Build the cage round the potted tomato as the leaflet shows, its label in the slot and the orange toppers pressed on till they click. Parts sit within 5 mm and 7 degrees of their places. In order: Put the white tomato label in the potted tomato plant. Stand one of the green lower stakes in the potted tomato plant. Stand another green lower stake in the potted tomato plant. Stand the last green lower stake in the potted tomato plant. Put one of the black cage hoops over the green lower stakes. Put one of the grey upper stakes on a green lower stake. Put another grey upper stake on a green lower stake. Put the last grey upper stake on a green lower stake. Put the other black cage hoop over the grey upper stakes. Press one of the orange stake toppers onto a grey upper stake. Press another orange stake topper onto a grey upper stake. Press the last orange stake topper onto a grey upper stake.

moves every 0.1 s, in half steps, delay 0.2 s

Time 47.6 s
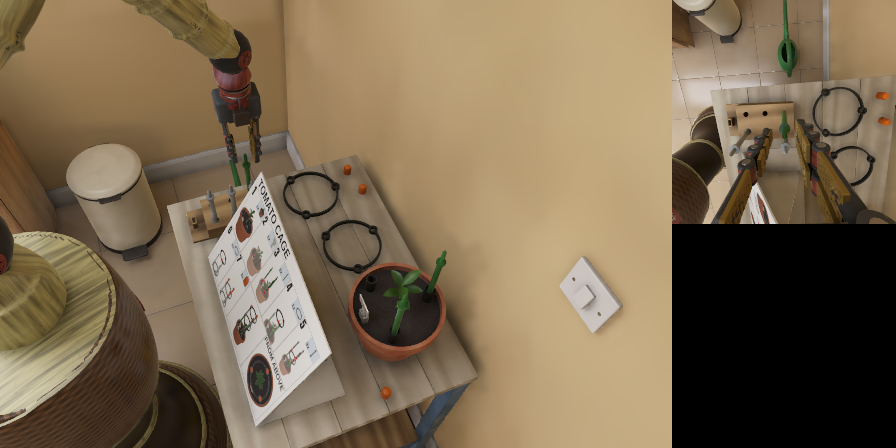C555 R462741461500600499594500533034e423591407

hold
hold
R501496498
hold
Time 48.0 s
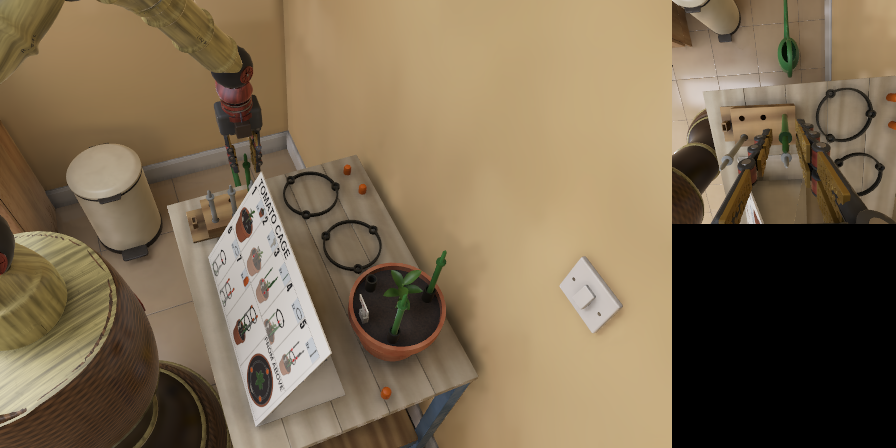C555 R462746461500600499594500533034e424593409

hold
hold
R502496495
R503496493
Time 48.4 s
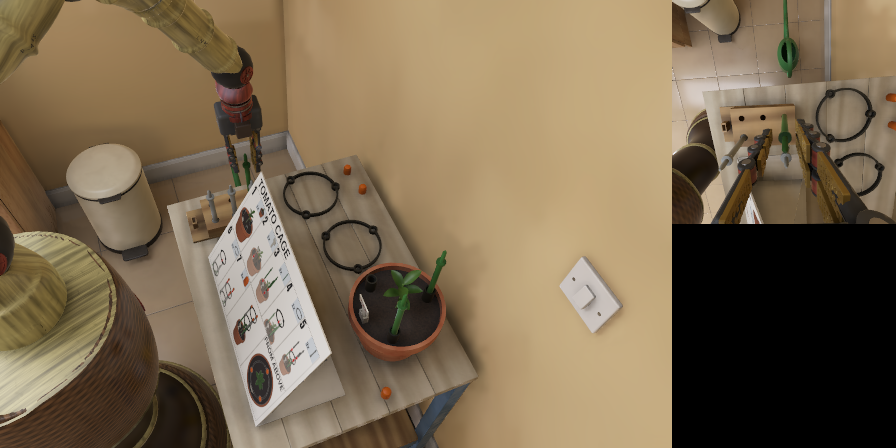C555 R462746461500600500594500533034e424593409

hold
hold
hold
R500498500500500500466
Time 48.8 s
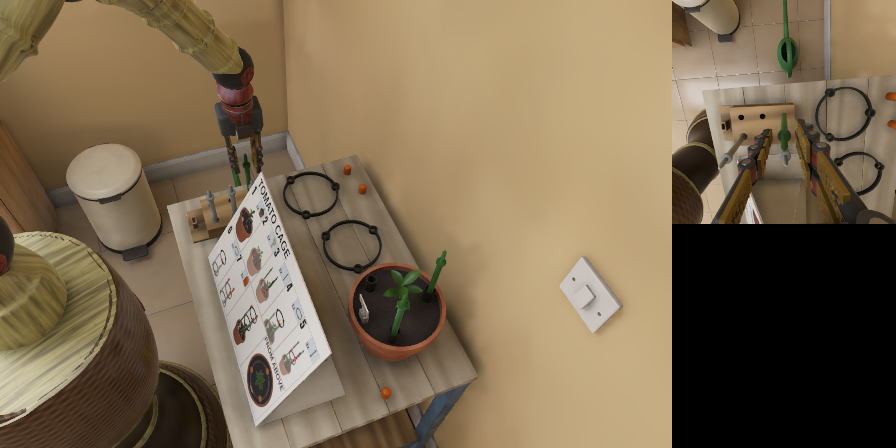C555 R462746460500600500594500533034e424593408

hold
hold
hold
hold
hold
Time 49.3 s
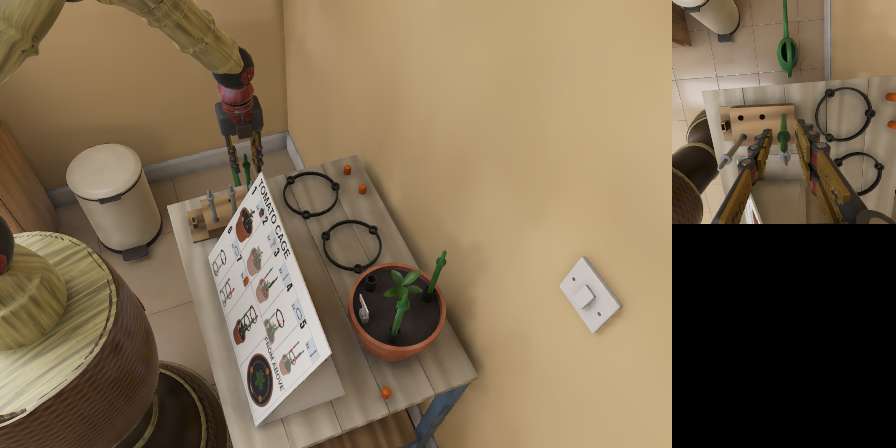C555 R462746461500600500594500533034e424593409

hold
hold
hold
hold
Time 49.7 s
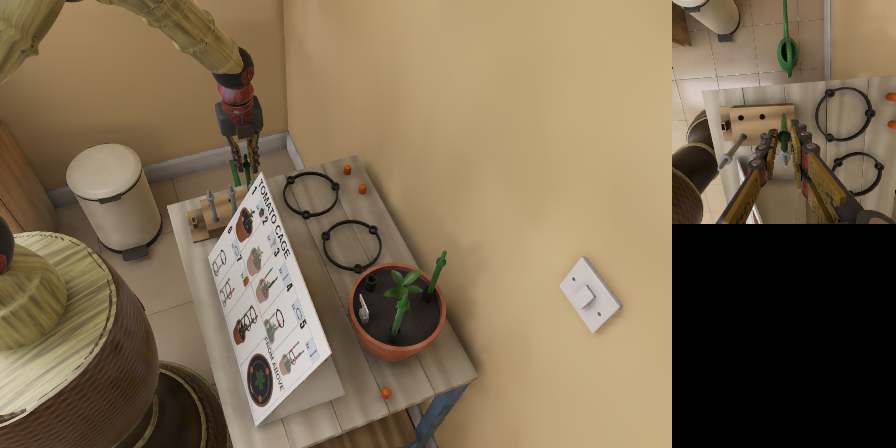C555 R462746461500600500594500533017e424593409

hold
R501494498
R499482497
R499468497502500501500
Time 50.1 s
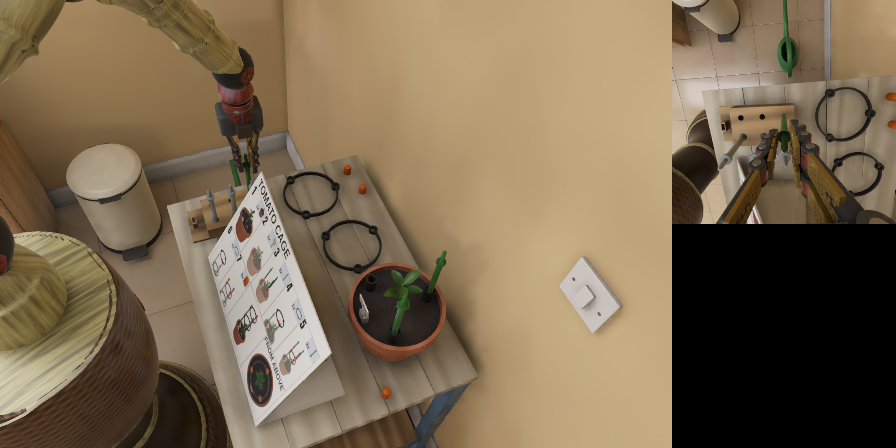C555 R462746461500600500594500533016e424593409

R499450497
R504442495
R524440491
R548444482
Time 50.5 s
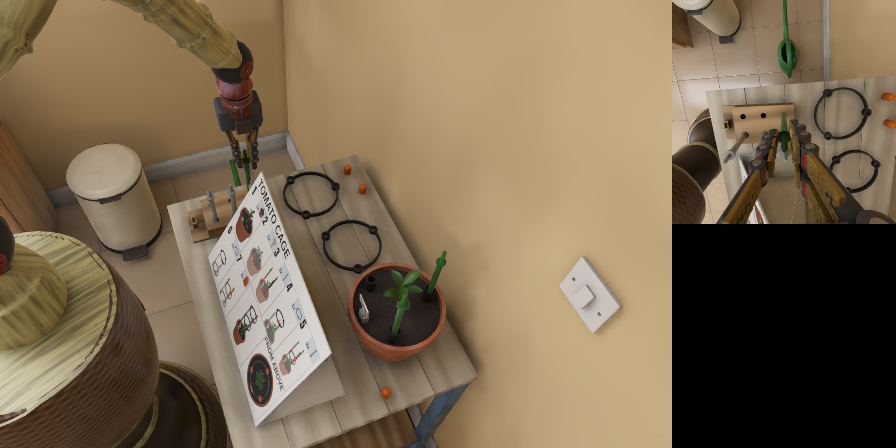C555 R462739461500600500594500533016e422588405

R576446472
R591448462
R596452451
R595454444
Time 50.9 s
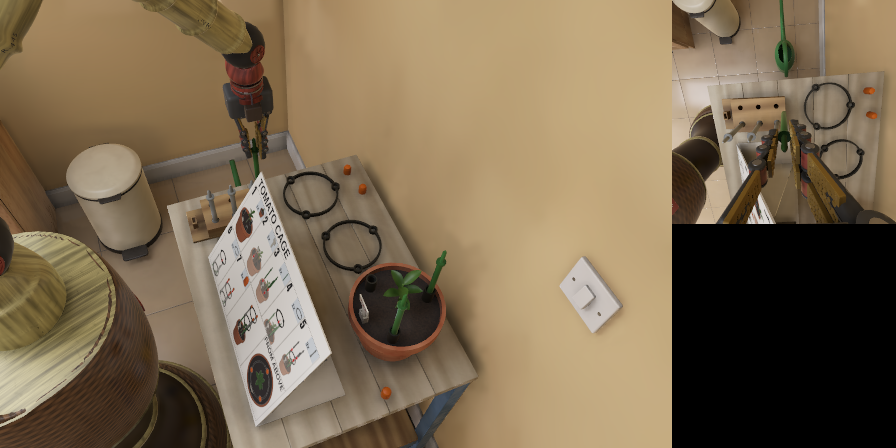C555 R473728457499600501594500533016e425585399

R593456438
R591456433
R589460428
R584462424
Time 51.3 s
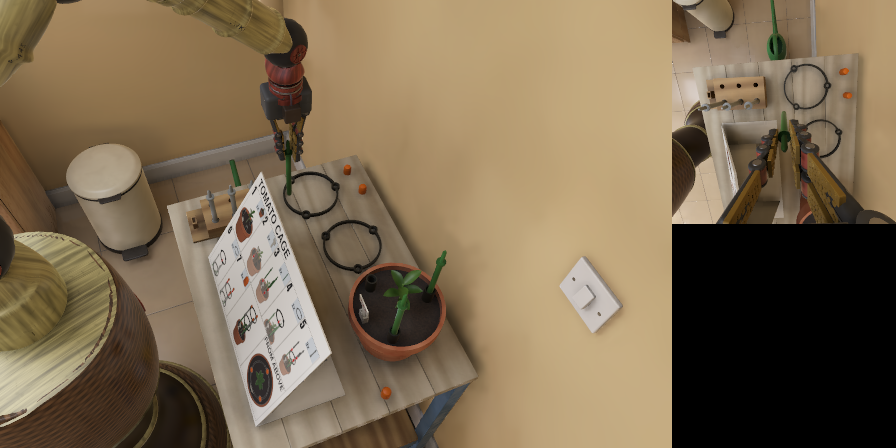C555 R492720446499600501594501533016e432583391

R580462419
R575462415
R568466410
R566466407
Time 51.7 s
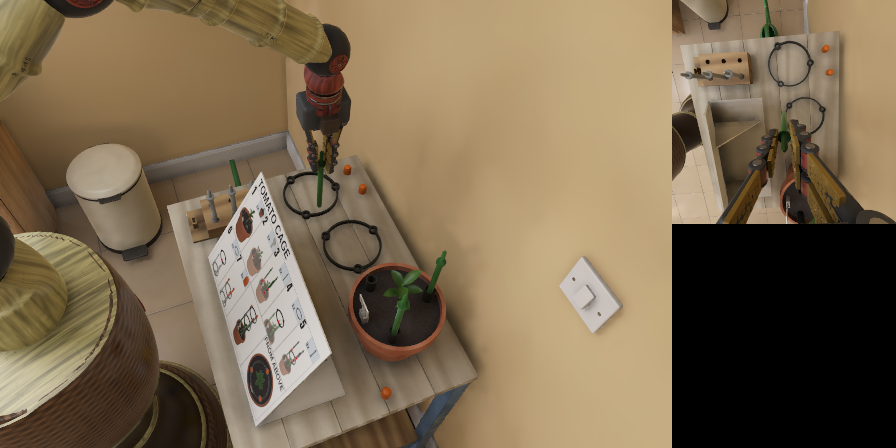C555 R509712431499600501594501533016e437582383

R561468402
R555470400
R548474397
R544478395
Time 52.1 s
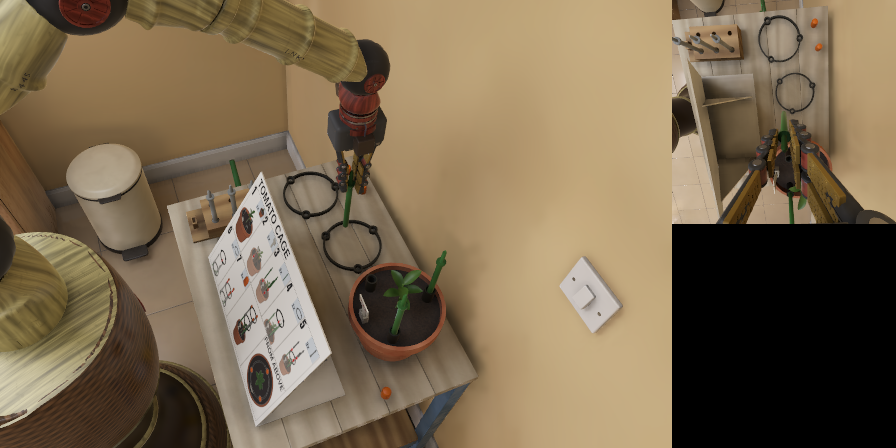C555 R523706412499600501594501533016e441581374

R532486403
R521496418
R511506446
R505512469
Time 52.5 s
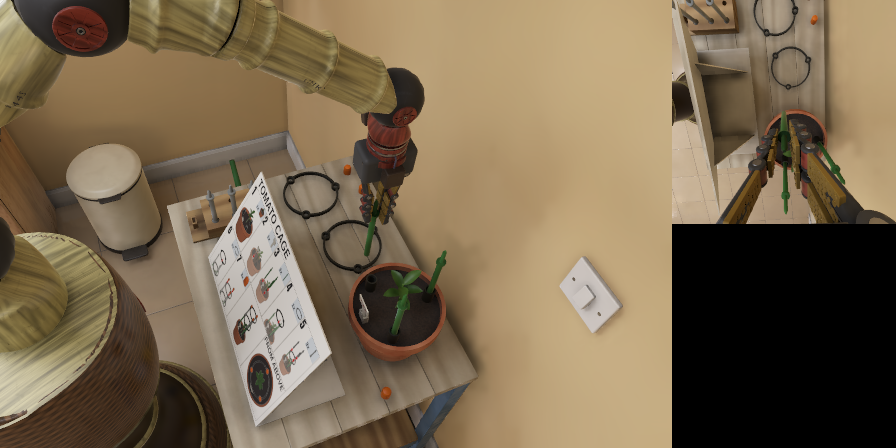C555 R531703392499600501594501533016e444581366

R499508488
Re509496504
R496496500
hold
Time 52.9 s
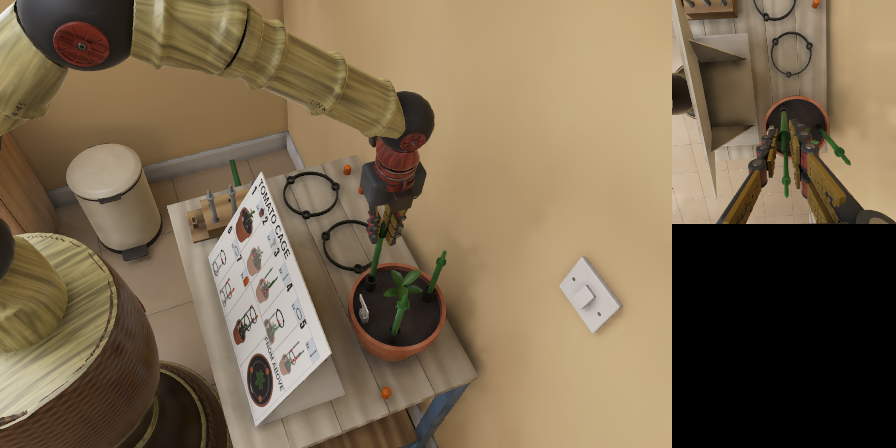C555 R533706386499600500594501533016e445581364

R498496499
hold
hold
R495496502
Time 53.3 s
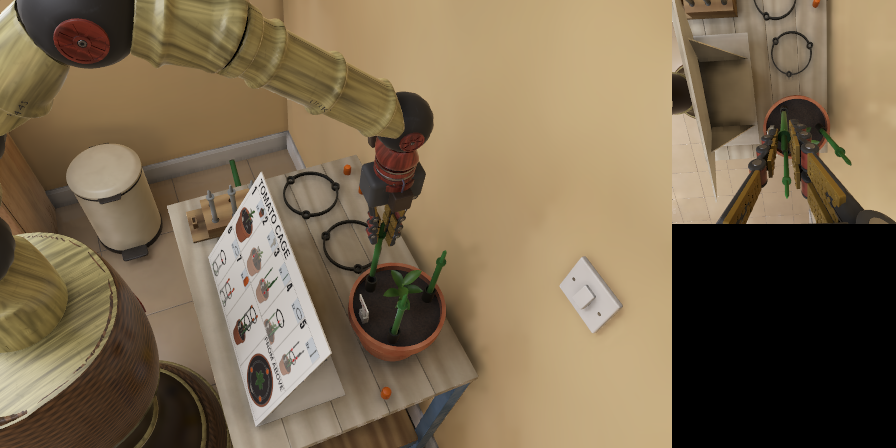C555 R533706386499600500594501533016e445581364

hold
hold
hold
R498502499
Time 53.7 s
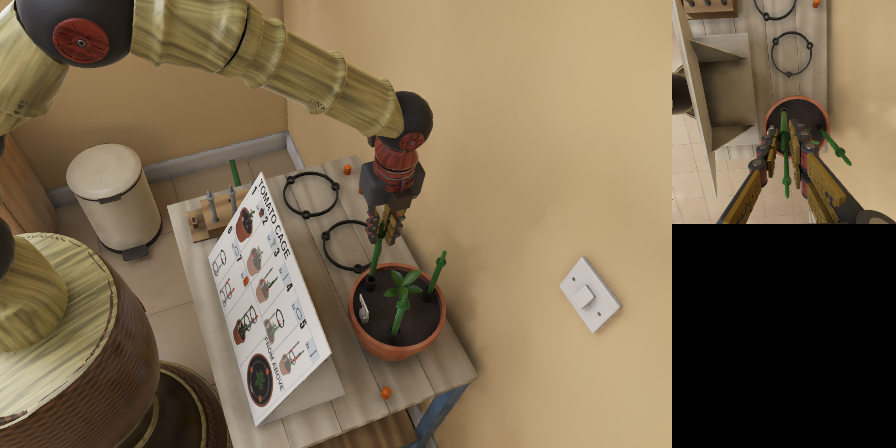C555 R533706386499600500594501533016e445581365

R499510497499500497500
R499520497
R498524499
R497528501
R497530501
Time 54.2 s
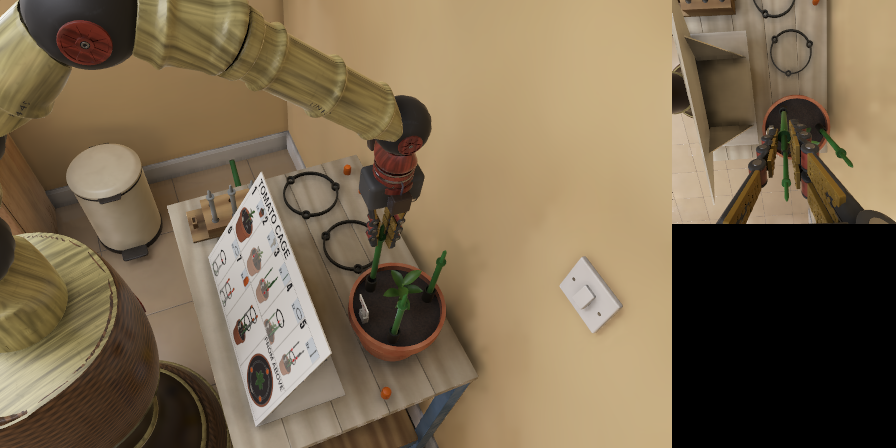C555 R533709386500600500594500533016e447582365

R498534499
R498534499
R498524499
R497514501
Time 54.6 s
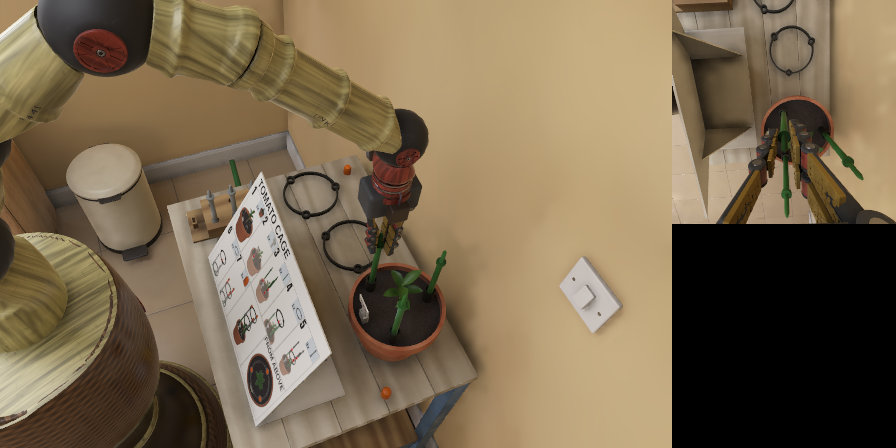C555 R533716386500600500594500533016e450586366

hold
hold
R498496499
hold
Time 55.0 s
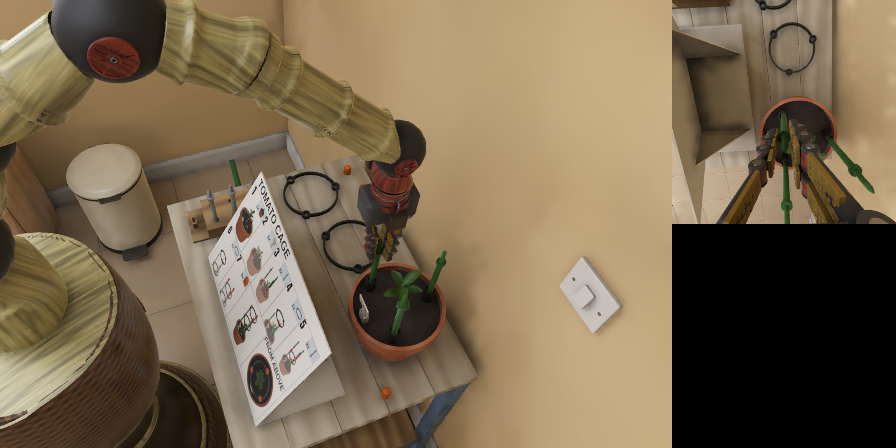C555 R533719386500600500594500533016e451586366

hold
R498498499500500500516
hold
hold
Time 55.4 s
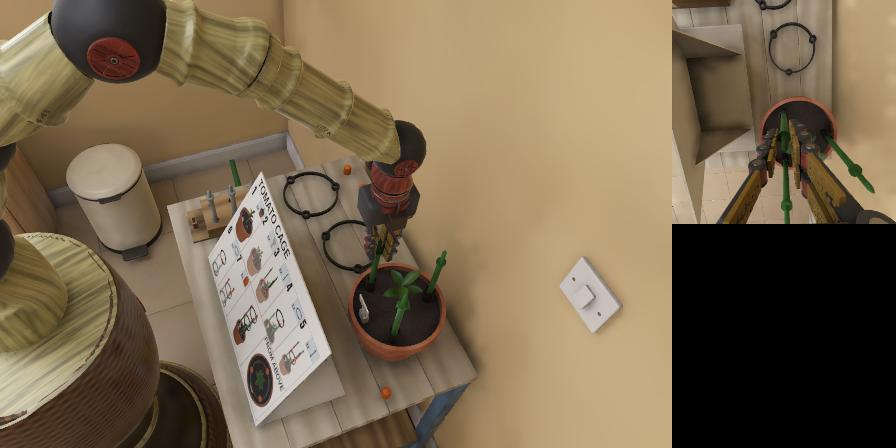C555 R533719386500600500594500533016e451587366

R496496500
hold
hold
hold
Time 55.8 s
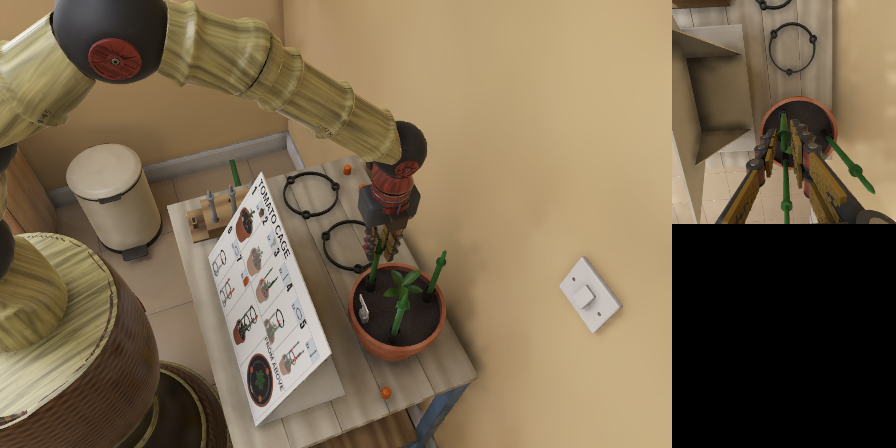C555 R533719386500600500594500533027e451587366

hold
R497490501
R497478501
R498460499
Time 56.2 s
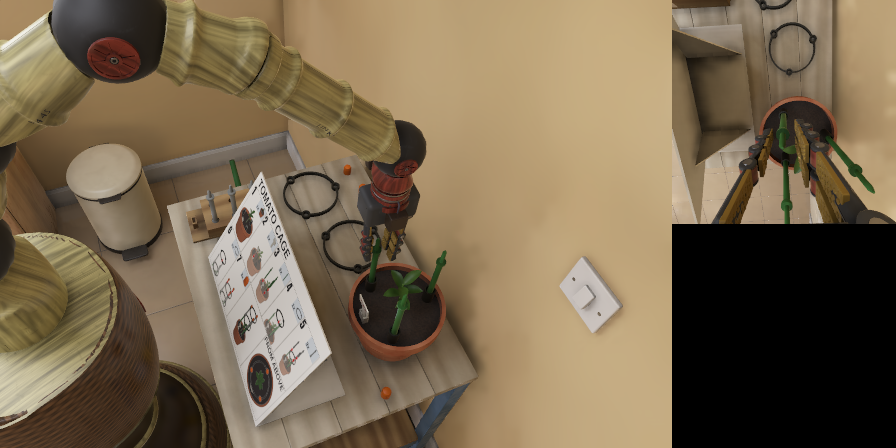C555 R533719386500600500594500533032e451586366

R496446498
R496438500
R496440505
R497458521500498500500
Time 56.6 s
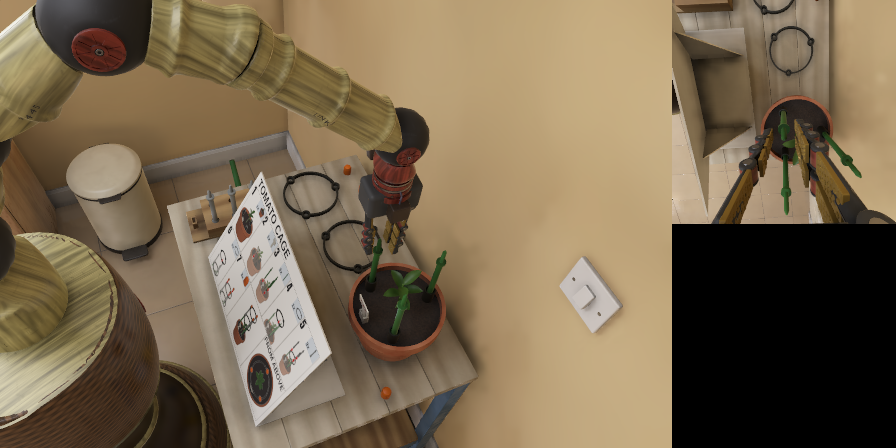C555 R533710386500600500594500533032e447582365

R498488543
R494526563500494500500
R488558571500490500500
R480580570500486500500
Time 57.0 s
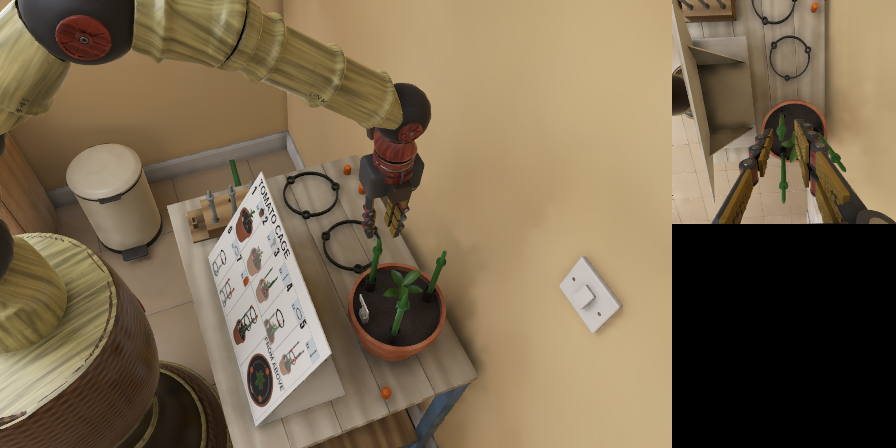C555 R533707393500600500594500535032e446582368

R472590562500484500500
R469594554501482498500
R468596547501482498500
R464600541503482499500
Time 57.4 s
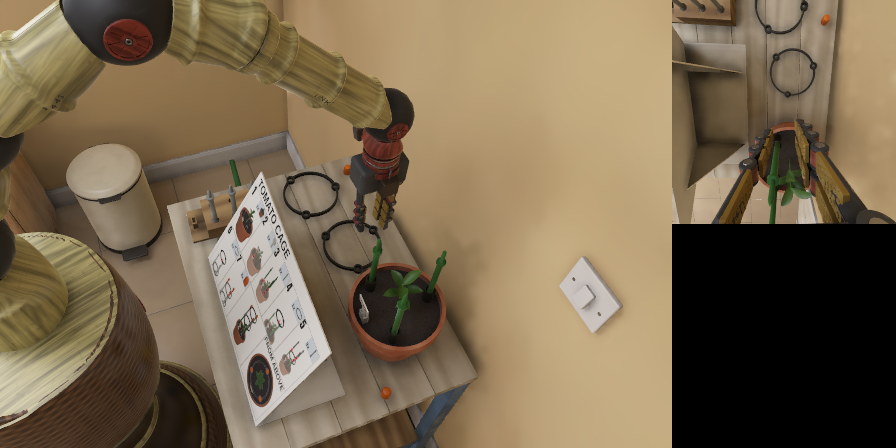C555 R529725406500600499589501545032e451590376

R463602538503484499500
R463602534501484498500
R463602529501482498500
R463604525501482498500
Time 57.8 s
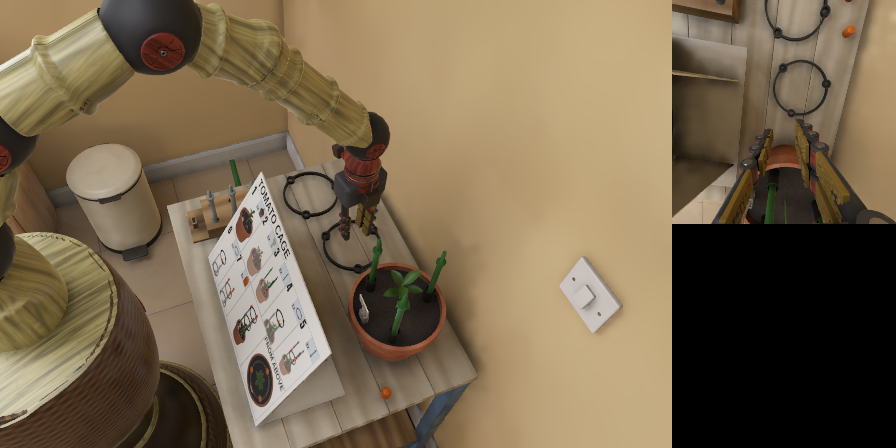C555 R522746414500600500583500555032e456600384

R462604521501484498500
R466598518501488498500
R473586512
R482566505
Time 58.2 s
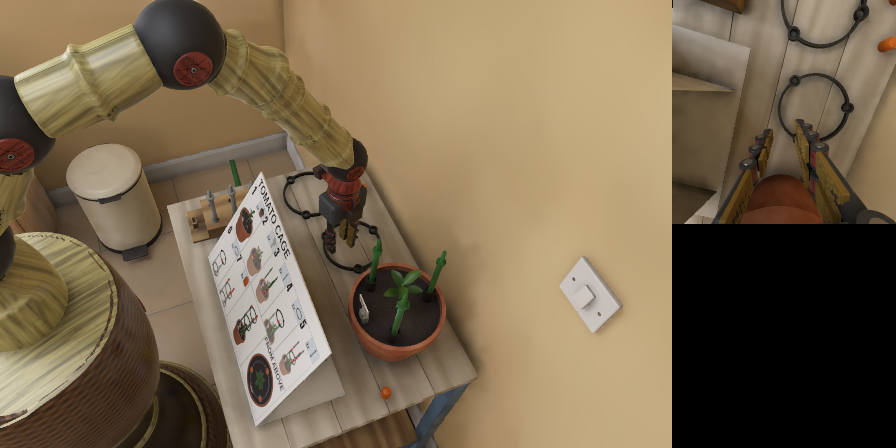C555 R515767419500600499577500564032e460612390

R491544500
R498522499
hold
hold
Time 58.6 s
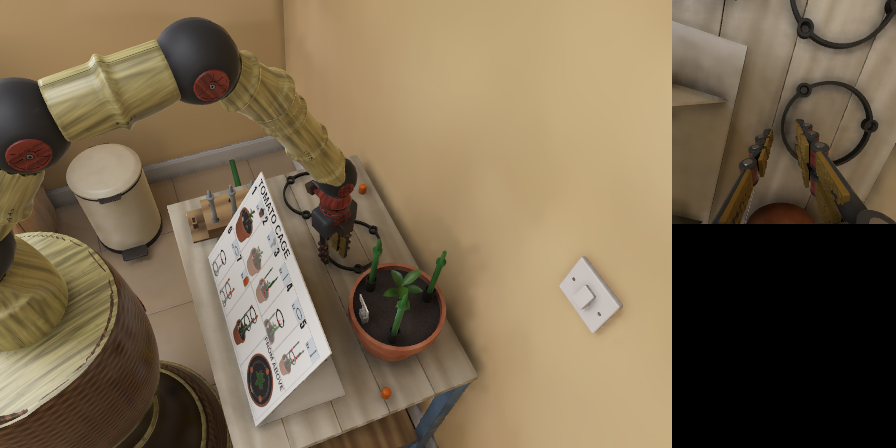C555 R513778420500600500576500565032e463619393

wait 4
R498498499
R498498499500498500500
hold
hold
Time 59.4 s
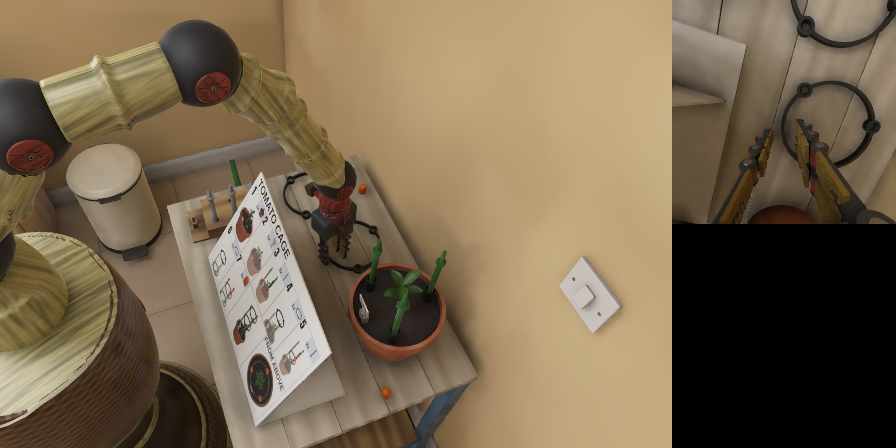C555 R513778420501600500576500565032e463620393

R497506501500502500468
R497516503
R495518502
R497510501
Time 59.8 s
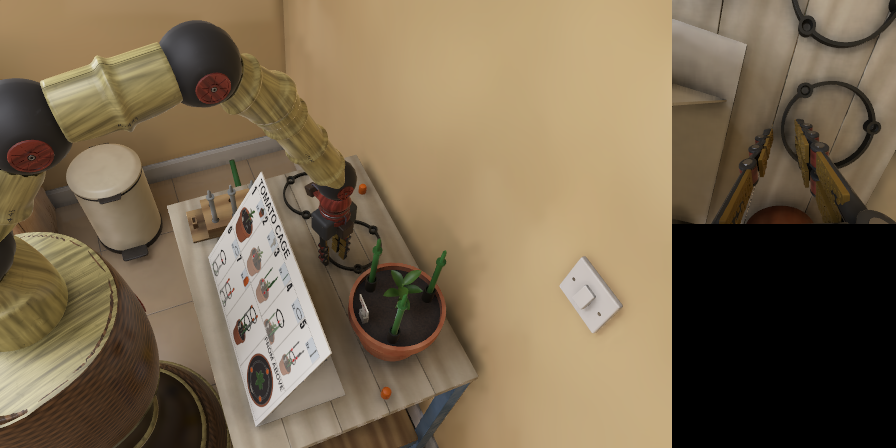C555 R513779420500600500576500565032e463621393

hold
Re514506504
hold
hold
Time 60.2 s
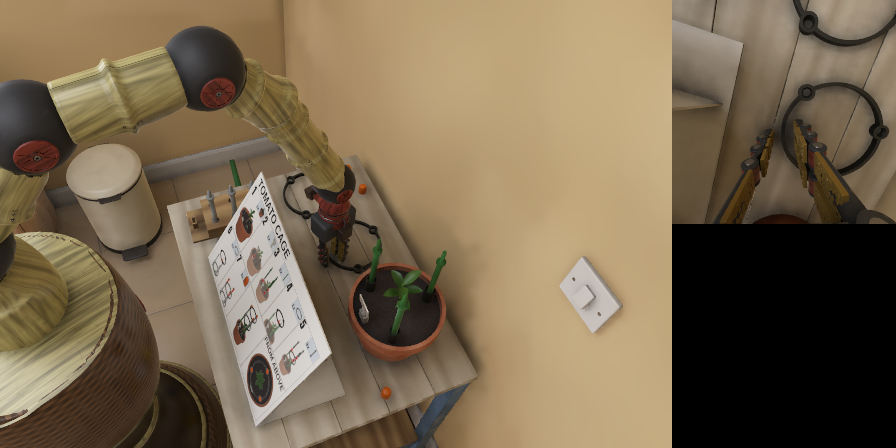C555 R513782420500600500576500565021e464622394

hold
hold
hold
R498494499
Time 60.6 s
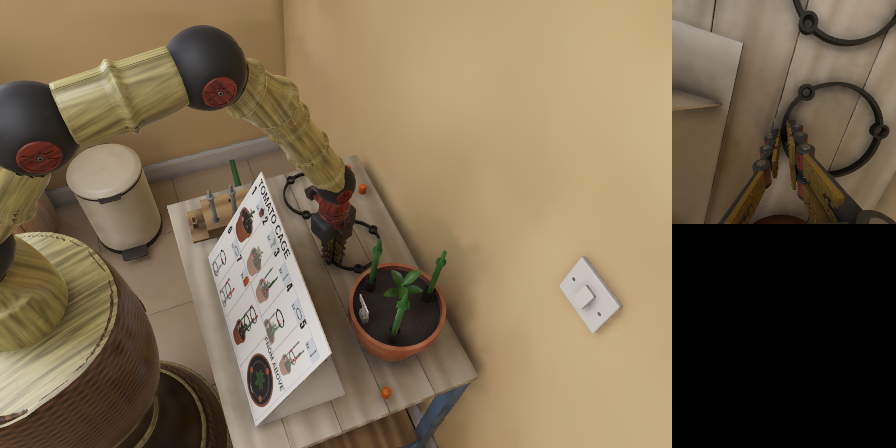C555 R513782420500600500576500565008e464622394

R498482499
R498466499
R500436500
R499410497501502503500
